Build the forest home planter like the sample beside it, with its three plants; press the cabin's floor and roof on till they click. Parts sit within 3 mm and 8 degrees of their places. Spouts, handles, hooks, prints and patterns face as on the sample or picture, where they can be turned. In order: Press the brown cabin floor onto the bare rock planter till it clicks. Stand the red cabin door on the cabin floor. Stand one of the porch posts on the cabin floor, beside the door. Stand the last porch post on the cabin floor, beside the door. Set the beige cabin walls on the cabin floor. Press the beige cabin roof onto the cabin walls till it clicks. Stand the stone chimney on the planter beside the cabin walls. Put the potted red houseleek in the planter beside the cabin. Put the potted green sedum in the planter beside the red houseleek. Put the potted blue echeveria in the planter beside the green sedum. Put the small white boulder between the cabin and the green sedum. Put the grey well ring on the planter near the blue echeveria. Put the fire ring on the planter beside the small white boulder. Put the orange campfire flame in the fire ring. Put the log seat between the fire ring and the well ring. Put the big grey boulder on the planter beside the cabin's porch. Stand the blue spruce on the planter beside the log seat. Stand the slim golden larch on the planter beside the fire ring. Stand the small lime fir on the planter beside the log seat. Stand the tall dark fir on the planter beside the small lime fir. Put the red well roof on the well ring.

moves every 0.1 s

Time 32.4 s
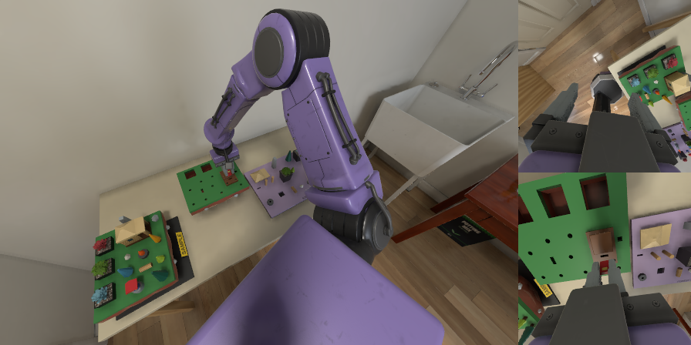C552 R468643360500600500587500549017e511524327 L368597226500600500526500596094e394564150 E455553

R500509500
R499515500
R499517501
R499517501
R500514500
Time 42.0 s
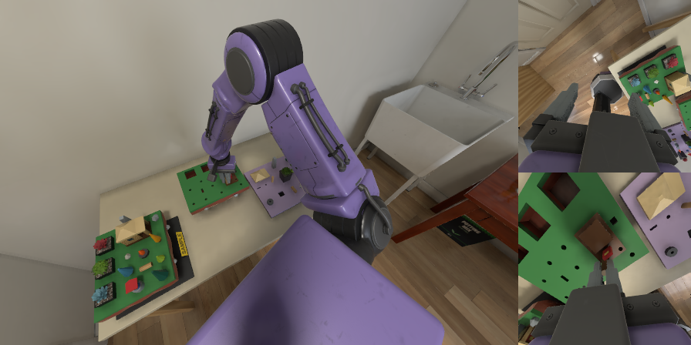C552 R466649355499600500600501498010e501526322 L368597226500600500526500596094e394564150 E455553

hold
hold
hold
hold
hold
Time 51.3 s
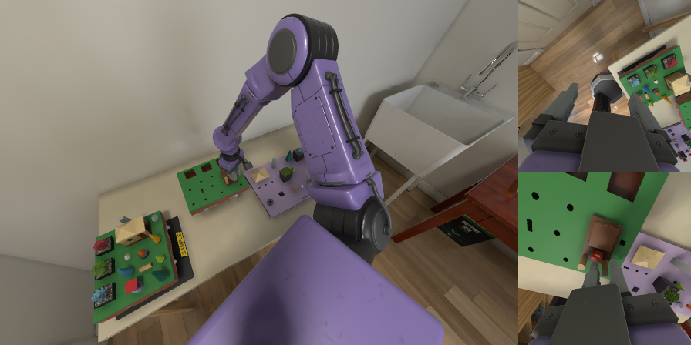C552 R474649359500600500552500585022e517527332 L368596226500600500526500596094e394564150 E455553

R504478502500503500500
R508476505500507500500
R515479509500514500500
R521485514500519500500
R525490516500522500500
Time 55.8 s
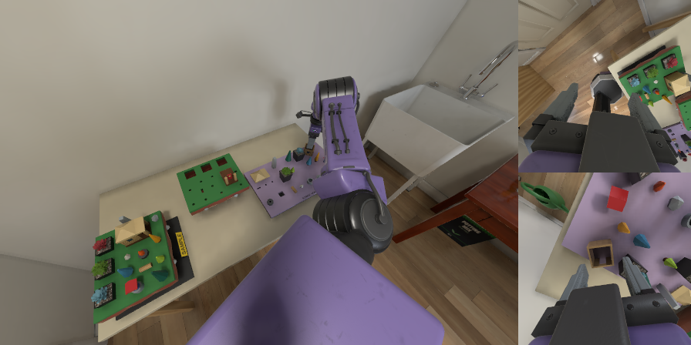C552 R568658419500600499469499405065e546558351 L368596226500600500526500596094e394564150 E455553

R505515502501504500500
hold
R500503500
R500500500500500500500
R500500500
hold
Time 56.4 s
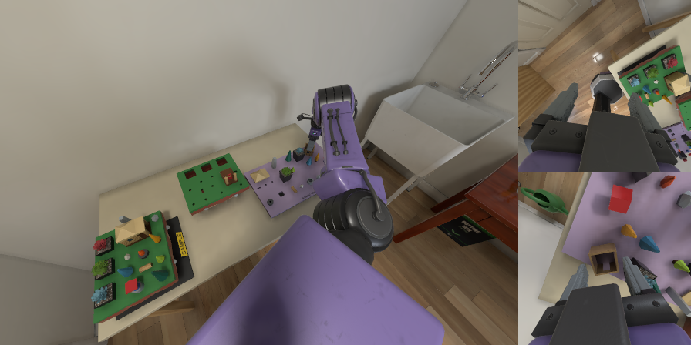C552 R569662420500600500466500406065e547562352 L368596226500600500526500596094e394564150 E455553

hold
R500500500
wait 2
R500504500
R499509500
R499516500
R499520501
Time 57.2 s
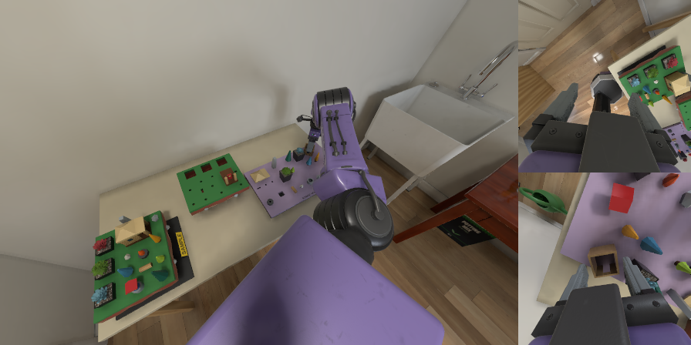C552 R569665420500600500466500406065e547565352 L368596226500600500526500596094e394564150 E455553

R500519501
R500514500
R500507500
hold
R500500500
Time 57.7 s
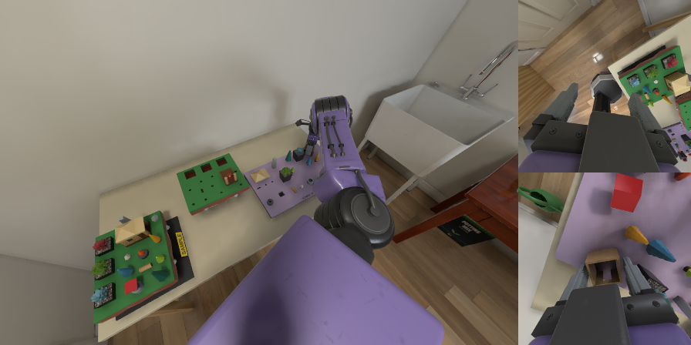C552 R568670420500600500466500406065e547570353 L368596226500600500526500596094e394564150 E455553

hold
R500500500500500500460
R500500500500500500460
R500500500500500500460
R500500500500500500490
R500500500500500500490
R500500500500500500490
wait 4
R500493500
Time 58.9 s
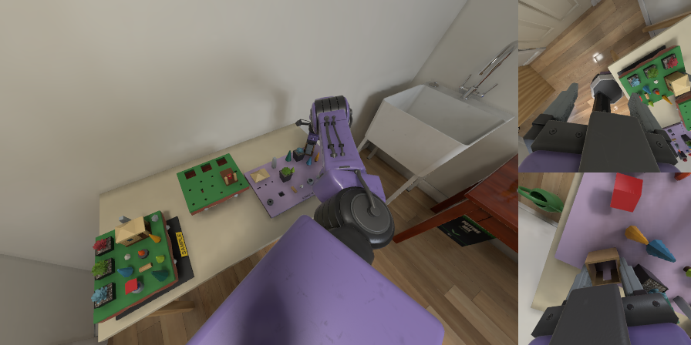C552 R568670420500600500466500406051e547570353 L368596226500600500526500596094e394564150 E455553

R500484500
R500467500
R499455499
R499451499
R497455497500498499500
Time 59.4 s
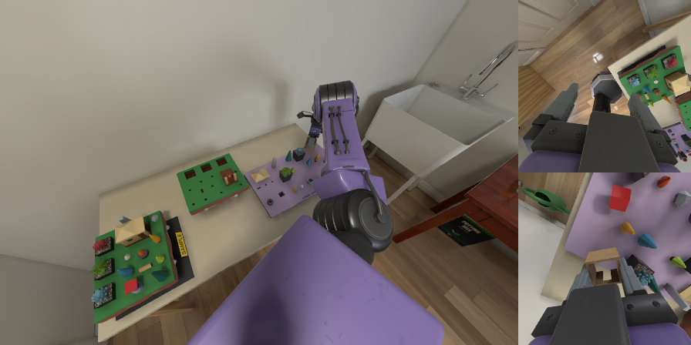C552 R568657420500600501466500406051e547558351 L368596226500600500526500596094e394564150 E455553

R489464493500492499500
R479472489499485500500
R470480485499480500500
R466485483499478500500
R464488482500477500500
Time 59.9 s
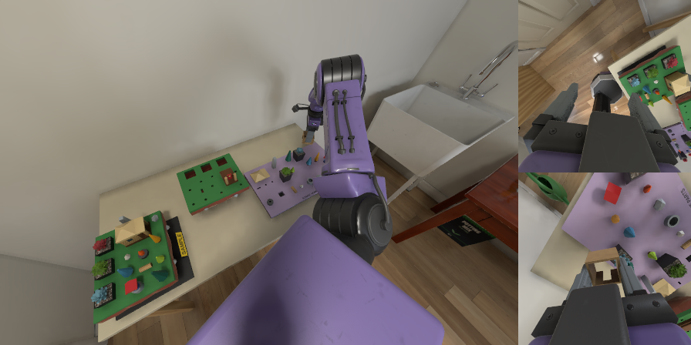C552 R559645415500600500486500401051e541544347 L368596226500600500526500596094e394564150 E455553

R465490481500477500500
R465492481499476500500
R465493482499476500500
R464494483499476500500
R465494482500477500500
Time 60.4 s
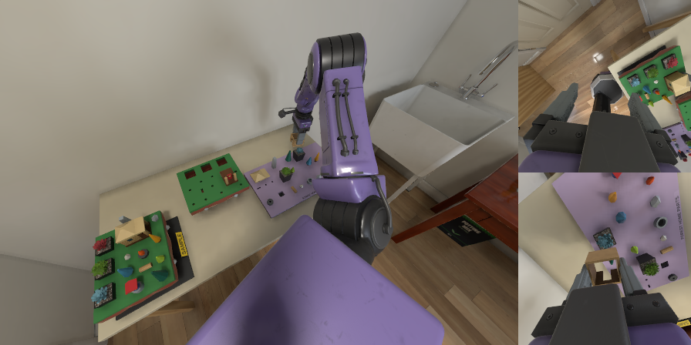C552 R544641408500600500522500402051e535534342 L368596226500600500526500596094e394564150 E455553

R465495481500477500500
R465495481500477501500e494486489
R465496482499476501500e495488490
R465496482499477500500e494489491
R465497483500477500500e491490491
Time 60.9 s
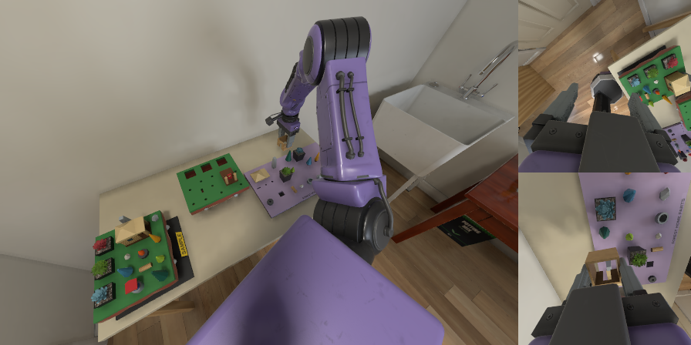C552 R529639400500600500555500416051e531528337 L368596226500600500526500596094e394564150 E455553

R465497482500477500500
R465497482500476500500
R465497481500476500500
R465497482500476500500
R465498482499477500500
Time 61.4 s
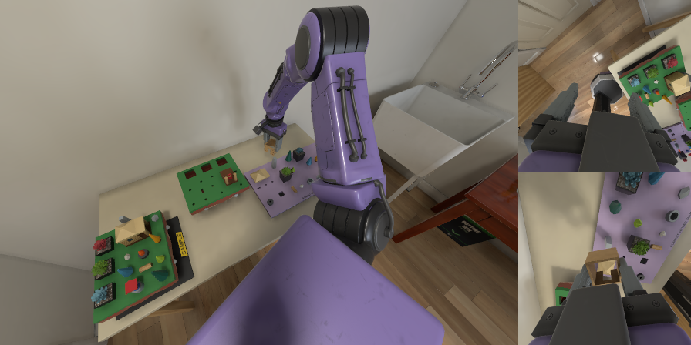C552 R513638392500600501581500441051e527524333 L368596226500600500526500596094e394564150 E455553

R465498482499477500500
R465499482499477500500
R465499482500477501500
R465499482500477501500
R466499481500477500500
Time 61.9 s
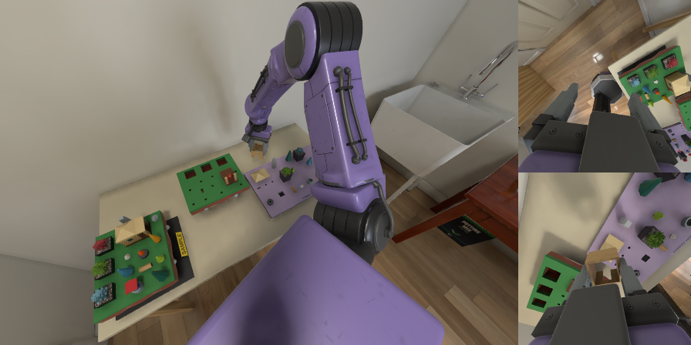C552 R498637384500600500596500473051e523522330 L368596226500600500526500596094e394564150 E455553

R465500482500476500500
R465500482500476500500
R465501482500476501500
R465500482500477500500
R465501482500477500500
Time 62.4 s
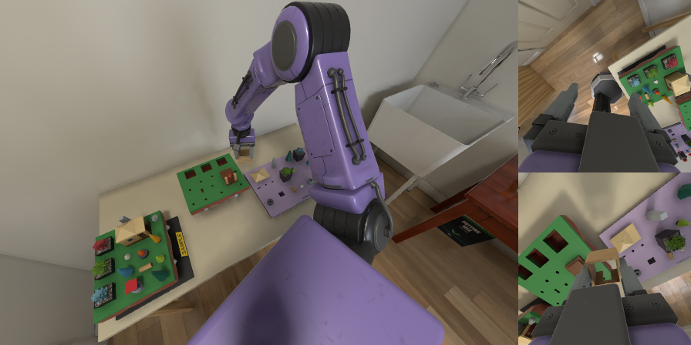C552 R483637376500600500600500508051e517522328 L368596226500600500526500596094e394564150 E455553

R465501482500477500500
R466503482499477500500e491506502
R468504483499479500500
R472504486500481501500
R480503490500486501500
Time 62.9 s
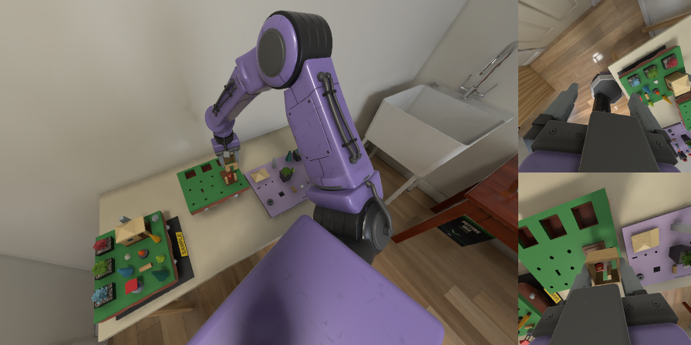C552 R468639369501600500591499540051e512525328 L368596226500600500526500596094e394564150 E455553

R487502493500491501500
R493501496500496500500
hold
hold
hold
R501500500
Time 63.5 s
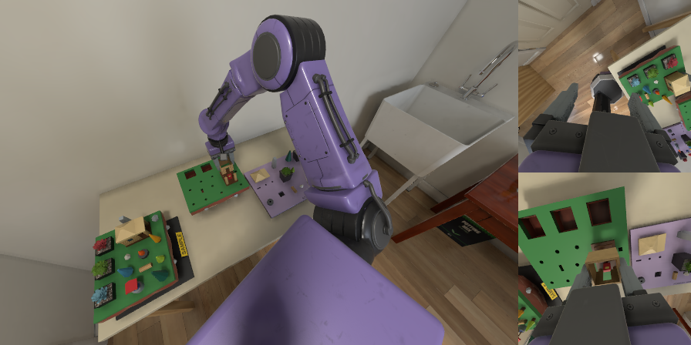C552 R464639367500600500588500548051e510526328 L368596226500600500526500596094e394564150 E455553

hold
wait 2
R500507500
R500514500
R501523500
R500525500
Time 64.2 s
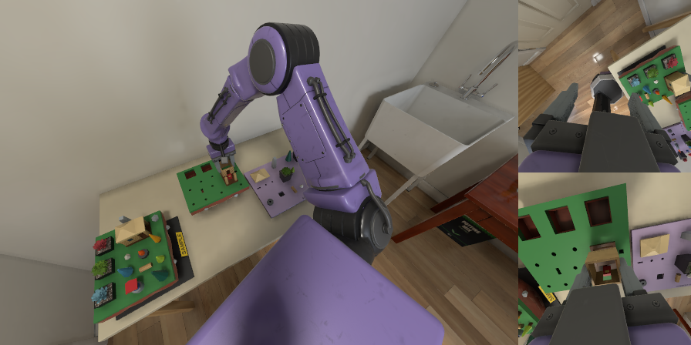C552 R465644367500600500588500548051e509528329 L368596226500600500526500596094e394564150 E455553

R501522500
R500516500
R500508500
hold
hold
hold
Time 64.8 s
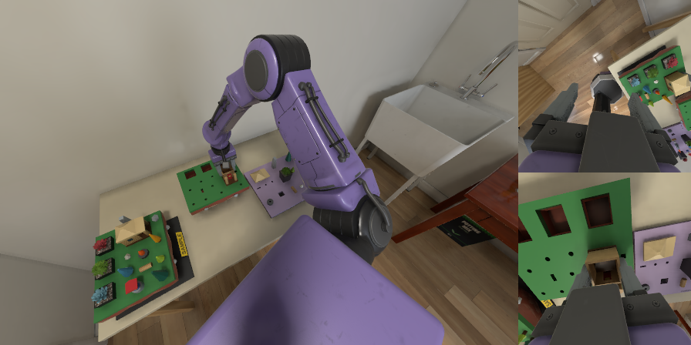C552 R465649367500600500588500548051e507532331 L368596226500600500526500596094e394564150 E455553

R500502500500500500512
hold
hold
hold
hold
hold
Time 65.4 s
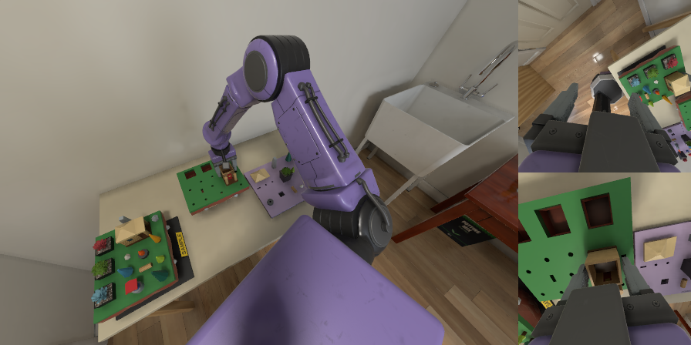C552 R465650367500600500588500548063e507532331 L368596226500600500526500596094e394564150 E455553

R500493500
R500486500
R501476500500499500500
R503471500500497500500
R507474502500491500500
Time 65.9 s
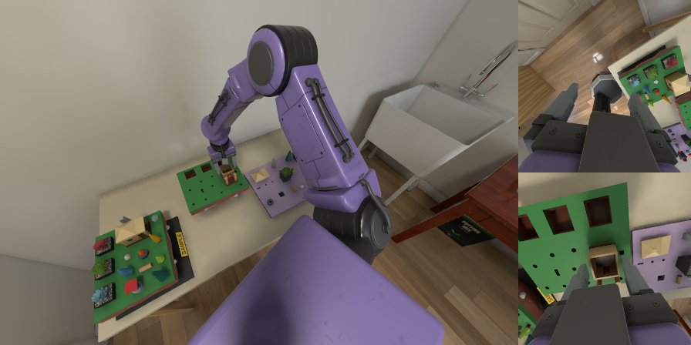C552 R465643367500600500587500549063e509528329 L368597226500600500526500596094e394564150 E455553

R512482503500484500500
R516492505499479500500
R517496506499477500500
R517499506500477500500
R517500505500477500500
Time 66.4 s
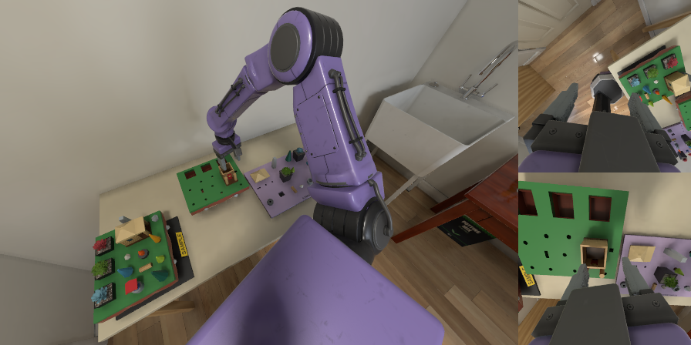C552 R471638369500600500570500572063e518525331 L368596226500600500526500596094e394564150 E455553

R517502504500478500500
R517502504500478500500
R517504504500477499500
R517504505500477499503e521505510
R517505506500477500500
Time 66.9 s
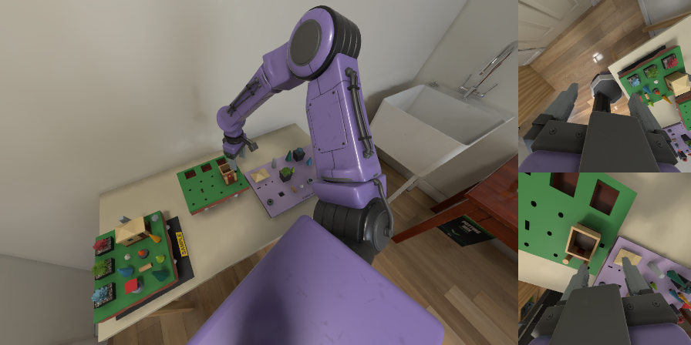C552 R478640371500600500541500591066e526526335 L368596226500600500526500596094e394564150 E455553

R517506505500478500500
R517508505500478500500
R517508505500477500503
R517509505500477500500
R517510505500477500500
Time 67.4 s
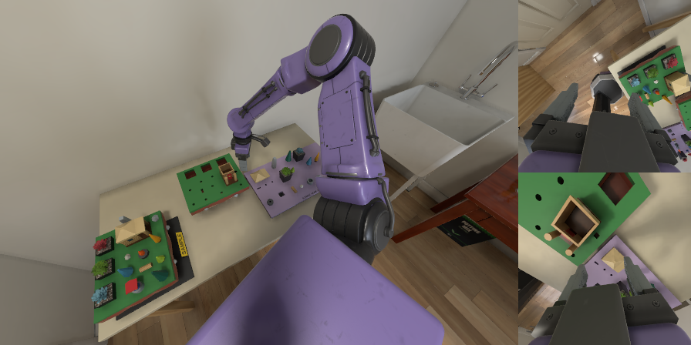C552 R486643373500600500507500600069e536530339 L368597226500600500526500596094e394564150 E455553

R517512505500478500500
R517514505500478500503
R517517505500477500500
R517520505500477500500
R516525505501478500500
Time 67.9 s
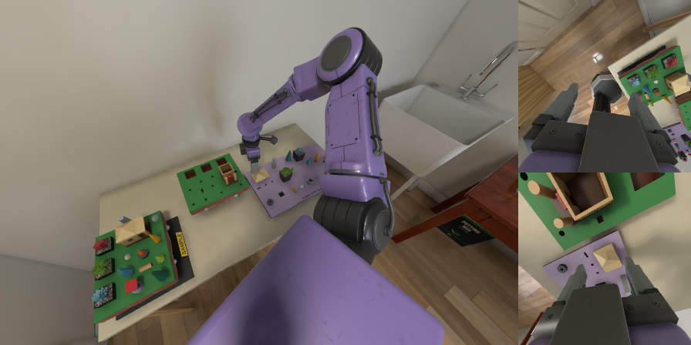C552 R493649375500600499473501596072e543535343 L368597226500600500526500596094e394564150 E455553

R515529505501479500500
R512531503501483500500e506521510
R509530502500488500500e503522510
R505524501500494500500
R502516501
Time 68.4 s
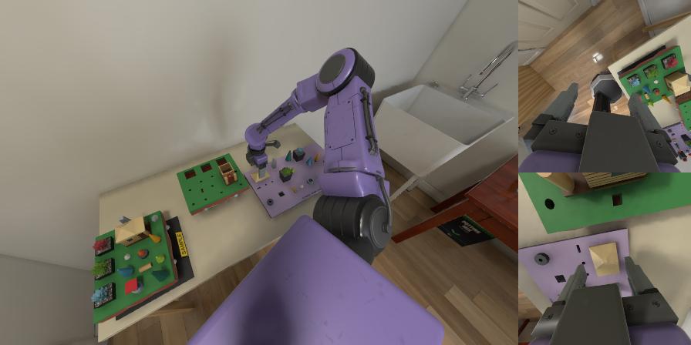C552 R498662376500600500451500587072e545544347 L368596226500600500526500596094e394564150 E455553

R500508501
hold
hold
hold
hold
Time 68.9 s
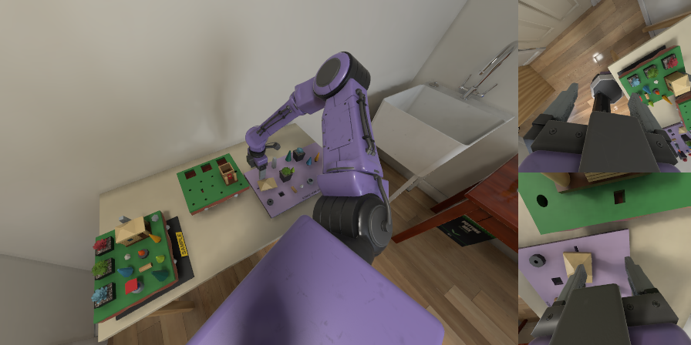C552 R498664377500600500451500587072e544545348 L368596226500600500526500596094e394564150 E455553

hold
hold
R502496497
R504492494500502500500
R510493485500507500500
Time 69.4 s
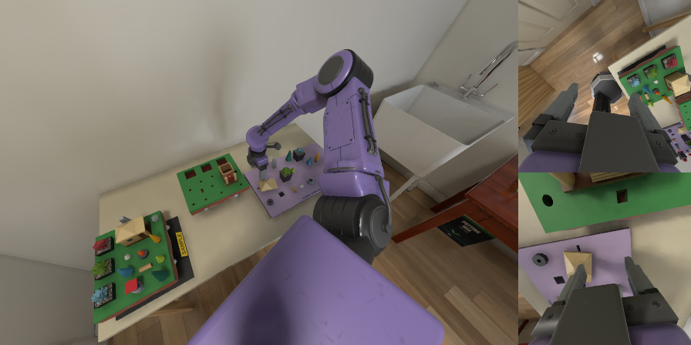C552 R499662376500600500452500588072e545544347 L368596226500600500526500596094e394564150 E455553

R516498477500512500500
R519503473500514500500
R518505475500513500500
R513504481500509500500
R509503487
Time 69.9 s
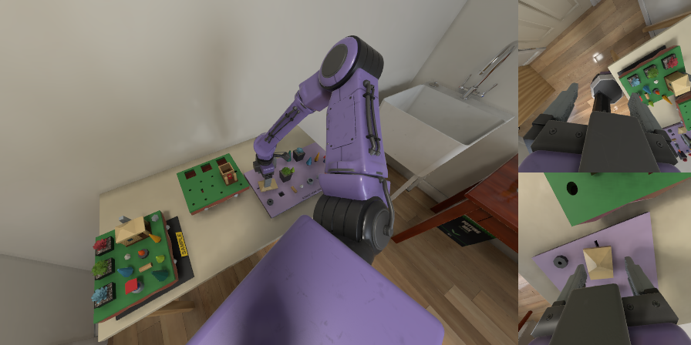C552 R506663366500600500468499595072e545537344 L368596226500600500526500596094e394564150 E455553

hold
hold
hold
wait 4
R501505498500503500500
R502510496500505500500
